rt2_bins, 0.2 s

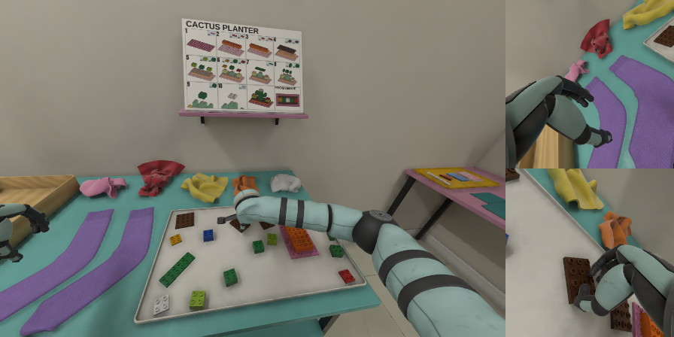R 627 -119 15, 0 0 -100, 98 -17 0, 9, tips 15 24 90, 15 54 91, 5 37 62. L 522 337 185, 0 0 -100, -100 -8 0, 53, tips 13 -6 104, 18 -72 106, 3 -72 105. Base. Head -15 18. Camera 208 -23 505, 83 -24 -51, -25 -97 6

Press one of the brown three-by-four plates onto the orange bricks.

0 128 128 123 128 128 128 226 128 128 128 128 128 128 128 128 128 128 128 128 128 128 128 87 128 128 128 128 128 128 128 128 128 128 128 128 128 128
